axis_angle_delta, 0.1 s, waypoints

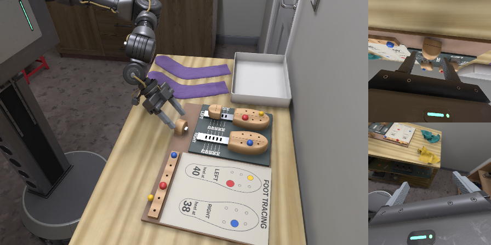R 215 -590 1177, 80 13 -58, 39 -85 34, 110. L 641 72 887, 68 -7 -73, 10 100 0, 63. Base. Camera 931 -567 1558, -27 66 -70, 93 35 -3

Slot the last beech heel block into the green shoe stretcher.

right position: 0.0 0.0 0.0
left position: 1.1 -0.1 -3.1; rotation: 0.40 0.19 0.90 0.5
base: 0.0 0.0 0.0
